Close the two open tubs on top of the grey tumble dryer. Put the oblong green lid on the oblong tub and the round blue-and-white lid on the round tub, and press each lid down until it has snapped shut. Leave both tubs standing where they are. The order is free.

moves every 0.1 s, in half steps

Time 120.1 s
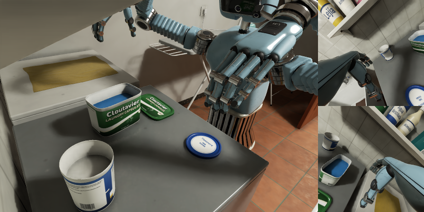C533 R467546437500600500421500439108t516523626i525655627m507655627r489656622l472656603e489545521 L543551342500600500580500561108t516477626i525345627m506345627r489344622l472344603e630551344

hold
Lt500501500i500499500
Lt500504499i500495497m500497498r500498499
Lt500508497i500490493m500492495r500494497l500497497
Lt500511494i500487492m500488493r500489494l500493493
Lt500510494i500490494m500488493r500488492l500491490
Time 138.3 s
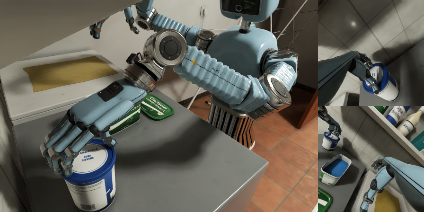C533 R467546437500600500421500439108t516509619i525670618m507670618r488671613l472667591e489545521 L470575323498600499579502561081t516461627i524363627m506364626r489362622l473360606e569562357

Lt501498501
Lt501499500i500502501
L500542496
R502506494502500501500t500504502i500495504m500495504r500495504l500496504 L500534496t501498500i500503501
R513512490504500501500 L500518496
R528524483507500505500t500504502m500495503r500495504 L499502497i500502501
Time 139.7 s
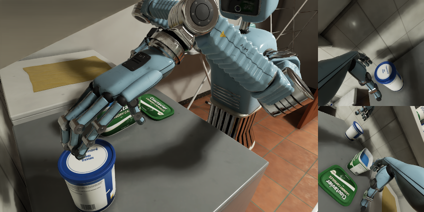C533 R500574425482595524422501437108t516519625i525658626m507660624r489662620l472657602e488532498 L485561322500600499579501561108t516477627i524344627m506344626r489345622l472342601e577556353

R572574470521498513500t500499500i500502499e530448381 L606488488m500498500
R563576476523496513500m500501500e541454381 L606490488
R552574482523496513500e548468384 L606492488t500501500
R536562486519498512500e546478404 L608494489
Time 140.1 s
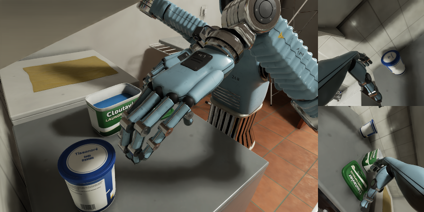C533 R512590420471587539423503436108t516517624i525661624m507661625r489661620l472657602e496523471 L508559319499600499579501561108t516479626i524344627m506343626r489342622l472343602e596559344

R518544492512498507500e532490442 L608494489t500501500
R505524498507498505500e515494474 L603494489
R499510502e512490492 L594496490
Re510484502 L576496492
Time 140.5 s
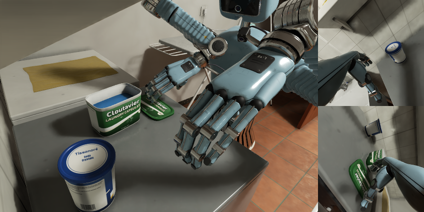C533 R513595420468584543423503436108t516517624i525661624m507661625r489661620l472657602e501520463 L529558317499600499579501561108t516479627i524344627m506343626r489342622l472343602e617560342

Re509484504 L554498493
L529498497
hold
L502500501
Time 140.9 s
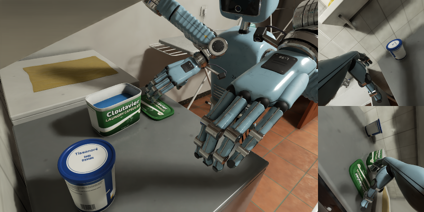C533 R513595420468585543423503436108t516517624i525661624m507661625r489661620l472657602e503518463 L535558316500600500579500561108t516479627i524344627m506343626r489342622l472343602e624559342

hold
hold
R499514502e509492495
R499528504e515486489
R500534504e518488481
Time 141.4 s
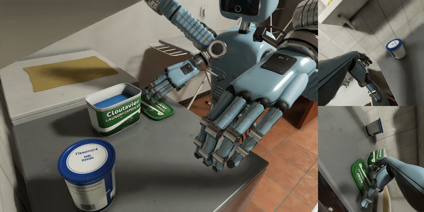C533 R513598420468584543424503436108t516517624i525661624m507661625r489661620l472657602e504517462 L535558316500600500579500561108t516479627i524344627m506343626r489342622l472343602e624559342

R501536503e518494477
R500530500e512500481
R499522502
R499512502
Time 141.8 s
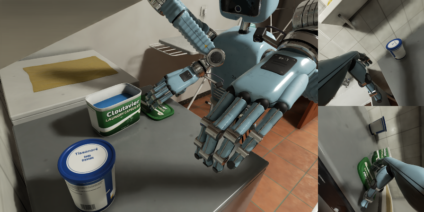C533 R513604420468584543424503436108t516517624i524661624m507661625r489661620l472657602e507517458 L535558316500600500579500561108t516479627i524344627m506343626r489342622l472343602e624559342

R502510501
R505510498
R510508491i502498502
R519506479
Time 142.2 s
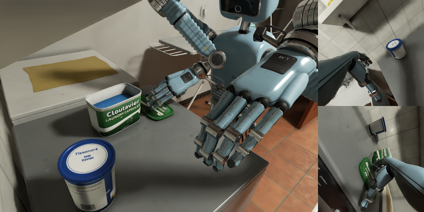C533 R514605419467585542423502436108t516517624i522663623m507661625r489661620l472657601e508518455 L535558316500600500579500561108t516479627i524344627m506343626r489342622l472343602e624559342

R530504469i504496503
R537504461
R543504457i505495503
R544506455i505495502
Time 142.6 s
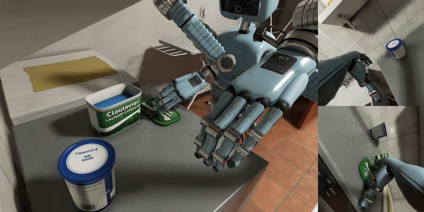C533 R521605411467584542423501436108t516517624i523662624m507661625r489661620l472657601e514519447 L535558316500600500579500561108t516479627i524344627m506343626r489342622l472343602e623559342

R544506455i505495502e534508462
R536506463e529506471
R528506472i505496502e519508479
R517508483i505496502e508504490
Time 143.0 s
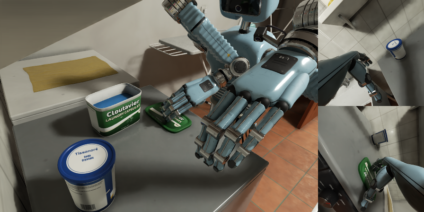C533 R528605403466584542423501436108t516517624i524661624m507661625r489661620l472657601e521520440 L535558316500600500579500561108t516479627i524344627m506343626r489342622l472343602e624559342

R509506493e501504496
R505496498
R502486501
R489480500501500496500
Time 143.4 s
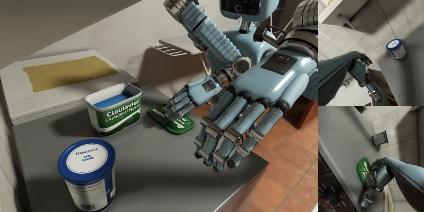C533 R529603401467584542423502436108t516517624i528658626m507661625r489661620l472658601e522520440 L535558316500600500579500561108t516479626i524344627m506343626r489342622l472343602e624559342

R474476496498500499500i499500500
R458484496497500503500i497503499
R451494500496500505500i497503499
R459500501496500505500i498503499 L500500500
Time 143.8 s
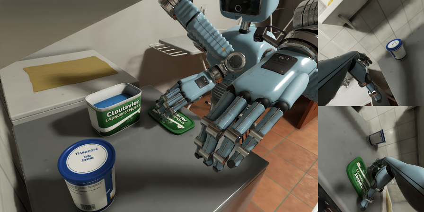C533 R521600401466585540423500436108t516517624i526659625m507661625r489661620l472658601e517518445 L535558316500600500579500561108t516479626i524344627m506343626r489342622l472343602e624559342

R474500500496500505500
R489500500
hold
R499500502
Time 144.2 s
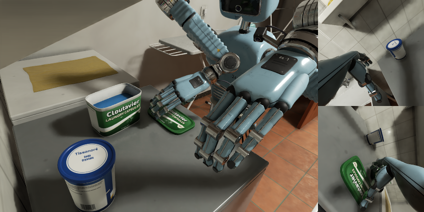C533 R518600401464585539423497436108t516517624i525661625m507661625r489661620l472658601e515519446 L535558316500600500579500561108t516479626i524344627m506343626r489342622l472343602e624559342

hold
hold
hold
R502508501
R503516503
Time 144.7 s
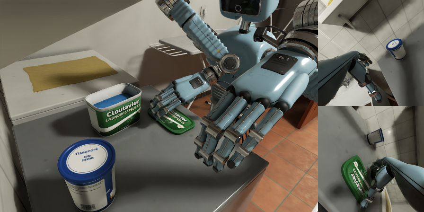C533 R518601401464585539423497436108t516517624i525661625m507661625r489661620l472658601e515519446 L535558316500600500579500561108t516479626i524344627m506343626r489342622l472343602e624559342

R503528503
R501536503500498500500
R500532500e504516484
R500522500
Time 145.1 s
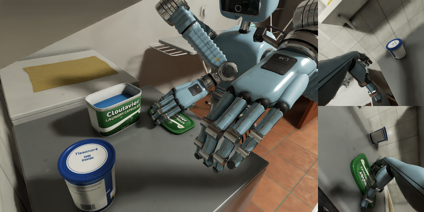C533 R518608401463585539424496435108t516517624i524661624m507661625r489661620l472658601e515523443 L535558316500600500579500561108t516479626i524344627m506343626r489342622l472343602e624559342

R502510501
Ri501499500
hold
hold
R499500502t501502501i502494503m500493502r500494503l500495504
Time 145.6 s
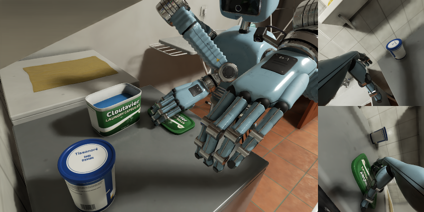C533 R518608401463585539424496436108t515517624i524662624m507661625r489661620l472658601e516523442 L535558316500600500579500561108t516479626i524344627m506343626r489342622l472343602e624559342

R502496501501502498500t501511502i501488504m500489503r500489503
R502496501i501494502m500499500r500494502l500499501 L499498502
R501498503500500500500t500502501i501500501m500502500r500498501l499503498
Rt500501501i501493502m500494500r500497500l499502499
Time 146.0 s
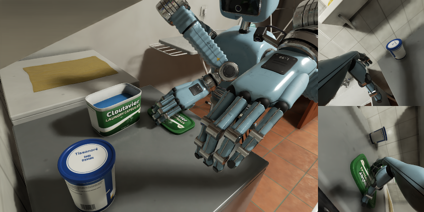C533 R518607401464585539423496436108t516525626i525657626m507656626r489654623l472654605e516523443 L535558316500600500579500561108t516479626i524344627m506343626r489342622l472343602e624559342

Rt500503500i500494501m500493501r500495500l500494501
Rt500506500i500492502r500498500l500499501
R500500500t501506500m500497501r500494500l500499500
Rl500497499
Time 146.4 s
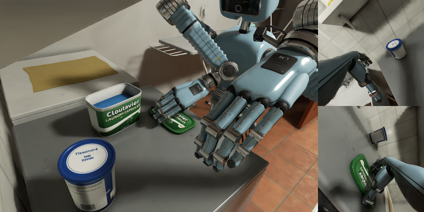C533 R518607401464585539423497436106t516528626i525652627m506648627r489647622l472651607e516522443 L535558316500600500579500561108t516479626i524344627m506343626r489342622l472343602e624559342

hold
R499500502
Rt501503500i500497501
Rm500501500
Rt500502500
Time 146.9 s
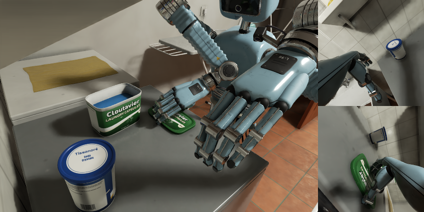C533 R518607401464585539423497436105t516529626i525653626m506647628r489644622l473647606e516522443 L535558316500600500579500561108t516479626i524344627m506343626r489342622l472343602e624559342

hold
hold
R500498500
R500496500
R500490500
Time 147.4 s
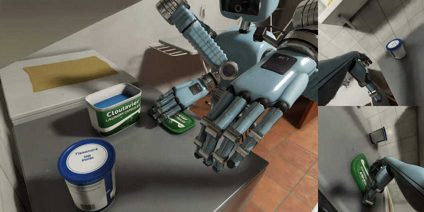C533 R518606401464585539423497436105t516529626i525653626m506648628r489644622l473647606e516522443 L535558316500600500579500561108t516479626i524344627m506343626r489342622l472343602e624559342

R501480503
R501472503
R500472500
R500476500
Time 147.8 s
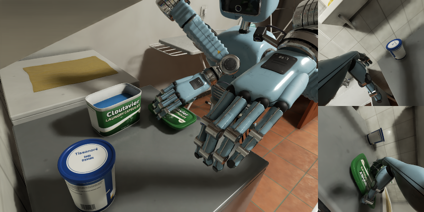C533 R518601401464585539423497436105t516529626i525653626m506648628r489644622l473647606e515519446 L535558316500600500579500561108t516479626i524344627m506343626r489342622l472343602e624559342

R500486500
hold
hold
R499498502
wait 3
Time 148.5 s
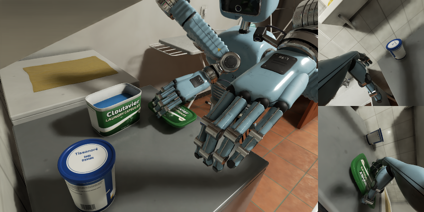C533 R518600401464585539423497436105t516529626i525653626m506648628r489644622l473647606e515518447 L535558316500600500579500561108t516479626i524344627m506343626r489342622l472343602e624559342

R502486501500496500500
R506468502500490500500
R507442503500482500500
R507422505500476500500e490450569
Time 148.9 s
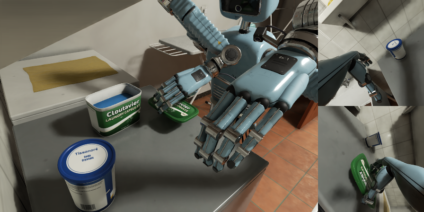C533 R519593401461585536428497430105t516529626i525653626m506648628r489644622l473647606e514514452 L535558316500600500579500561108t516479626i524344627m506343626r489342622l472343602e624559342

R500418504498470499500e483454586
R493424502498464499500e471470594
R485438500500464500500e463486593
R478450500500464500500e461500592
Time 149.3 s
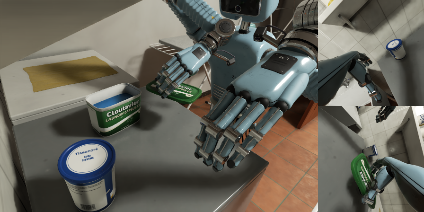C533 R517577401453585525448496414105t516529626i525653626m506648628r489644622l473647606e509507471 L535558316500600500579500561108t516479626i524344627m506343626r489342622l472343602e624559342

R475460499498464499500e460512592
R470468499497464501500e462522590
R468476500497464501500e463530589
R465482497498464499500e466536586
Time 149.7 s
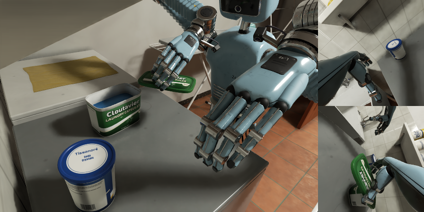C533 R511569400448585510474495404105t516529626i525653626m506648628r489644622l473647606e501511491 L535558316500600500579500561108t516479626i524344627m506343626r489342622l472343602e624559342

R461486495498464499500
R458492496498464499500
R457496496498464499500
R457498496500464500500
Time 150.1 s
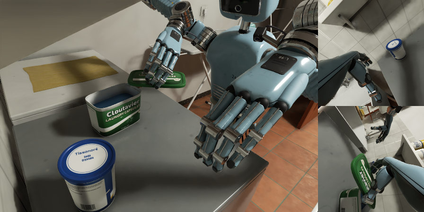C533 R502567398447585495502495400105t516529626i525653626m506648628r489644622l473647606e496520507 L535558316500600500579500561108t516479626i524344627m506343626r489342622l472343602e624559342

R455502495500464500500
R453504494499464497500
R450506495498464499500
R448508495498464499500
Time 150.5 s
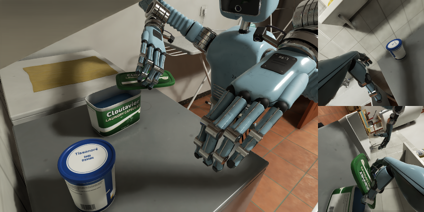C533 R492568396451585480529495405105t516529626i525653626m506648628r489644622l473647606e494526515 L535558316500600500579500561108t516479626i524344627m506343626r489342622l472343602e624559342

R446510494497464501500
R445512491497464501500
R447514492499464502500
R447516492499464502500
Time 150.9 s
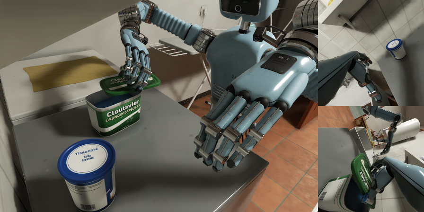C533 R480570394458584467554494416105t516529626i525653626m506648628r489644622l473647606e488537512 L535558316500600500579500561108t516479626i524344627m506343626r489342622l472343602e624559342

R452516492498466499500
R455514493498468499500
R467510496499476502500
R480506496499486502500
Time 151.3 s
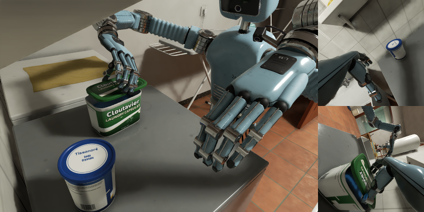C533 R471573392467584457572493431105t516529626i525653626m506648628r489644622l473647606e484546503 L535558316500600500579500561108t516479626i524344627m506343626r489342622l472343602e624559342

R493502497
R498502499
hold
hold
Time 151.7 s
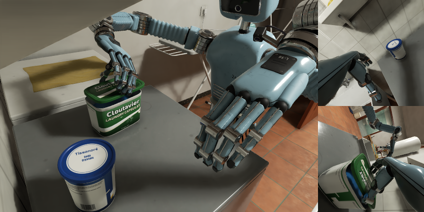C533 R470574391468584456574493433105t516529626i525653626m506648628r489644622l473647606e483547501 L535558316500600500579500561108t516479626i524344627m506343626r489342622l472343602e624559342

hold
R499500502497500503500
R499500504494500509500
R500506504492500510500
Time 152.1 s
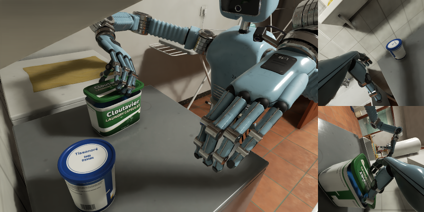C533 R470574392465581454574494433105t516529626i525653626m506648628r489644622l473647606e483547502 L535558316500600500579500561108t516479626i524344627m506343626r489342622l472343602e624559342

R502510505490498509500
R501514503493498506500
R499516502
R500510500
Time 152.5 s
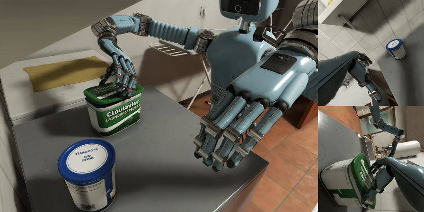C533 R470577392462578451575494434105t516529626i525653626m506648628r489644622l473647606e483550505 L535558316500600500579500561108t516479626i524344627m506343626r489342622l472343602e624559342

R500504500
R497500497
R496500494
R496502494
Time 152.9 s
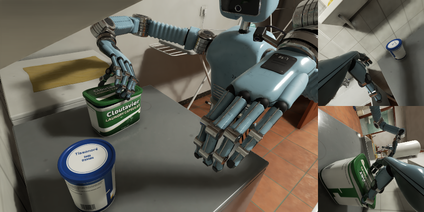C533 R469577391462578450575494434105t516529626i525653626m506648628r489644622l473647606e483550504 L535558316500600500579500561108t516479626i524344627m506343626r489342622l472343602e624559342

R497502497503500499500
R496504499506502496500
R497508497507502492500
R497510497507500492500
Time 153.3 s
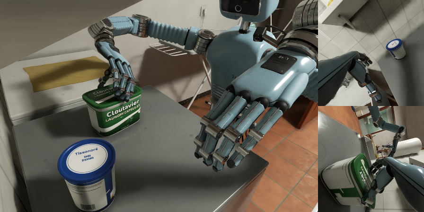C533 R468579391465582454574494433105t516529626i525653626m506648628r489644622l473647606e483550502 L535558316500600500579500561108t516479626i524344627m506343626r489342622l472343602e624559342

R498508499507500494500
R500504500504500495500
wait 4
Rt500501500i500498501
Rt501500500i501500500
Rt500498500i500502500m500502500r500502500l500502500
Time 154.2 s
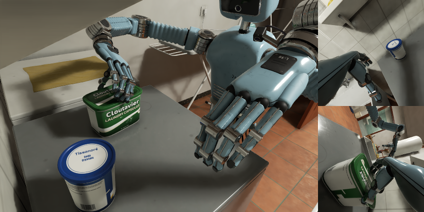C533 R468580391468584456574493433106t516529626i526654626m506648628r489644622l473647606e483551500 L535558316500600500579500561108t516479626i524344627m506343626r489342622l472343602e624559342

Rt500496500i500504500m500505500r500505500l500505500
Rt500490499i499508497m500511498r500515498l500506499
Ri499505498m500511497l501506497
Rt500495499i500501500m500506498l500505496
